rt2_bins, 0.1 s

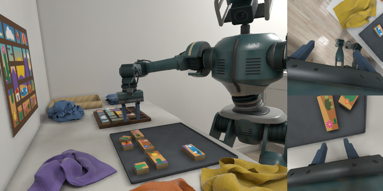R 418 -348 71, 0 0 -100, 87 -49 0, 47. L 394 283 295, 0 0 -100, 0 -100 0, 110. Base. Camera 1042 314 338, -72 -67 -18, -67 74 -6

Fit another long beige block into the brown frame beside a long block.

0 137 144 128 128 128 127 146 128 128 128 128 128 128 0 128 128 128
